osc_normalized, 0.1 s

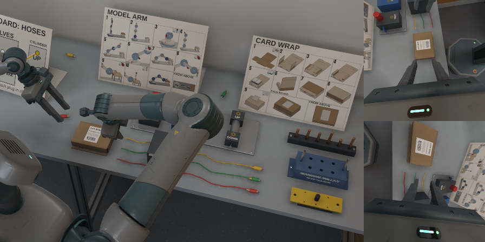R 573 16 125, 39 9 -91, 89 21 41, 40. L 540 240 128, 12 -49 -87, -97 -24 0, 50. Base. Camera -330 -611 1488, 59 26 -77, 44 -90 4

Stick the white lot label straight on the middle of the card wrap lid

done
